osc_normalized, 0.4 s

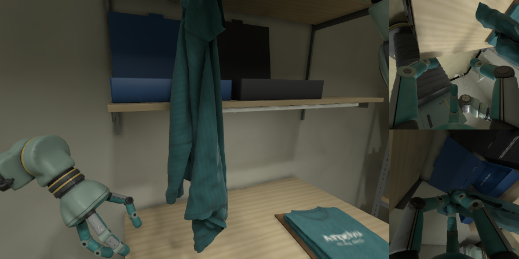R 525 -219 820, 98 0 -17, -17 0 -98, 6, tips 0 -17 143, 8 -3 147, -7 -2 146. L 484 -13 284, -27 -57 -77, 67 -69 28, 70, tips 0 43 147, 37 -21 146, -37 -21 146. Base. Head -21 12. Camera 113 -34 598, 91 -35 -21, -36 -93 0

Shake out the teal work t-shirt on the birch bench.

[-0.057, 0.004, 0.000, 0.000, 0.000, 0.000, 0.44, 0.000, 0.000, 0.000, 0.000, 0.000, 0.000, 0.000, 0.000, 0.000, -0.024, -0.069, -0.085, -0.188, 0.200, 0.251, 0.01, 0.000, 0.000, 0.000, 0.000, 0.000, 0.000, 0.000, 0.000, 0.000, 0.000, 0.000, 0.000, 0.000, 0.000]
